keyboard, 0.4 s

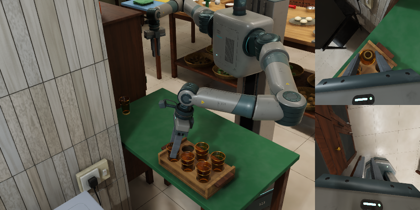R -60 781 1903, 0 100 0, 91 0 42, 22. L 9 810 975, -26 97 0, -1 0 100, 57. Base. Camera 1648, -3 52 85, 100 7 0

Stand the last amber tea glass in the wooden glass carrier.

L> r4 s1 z10
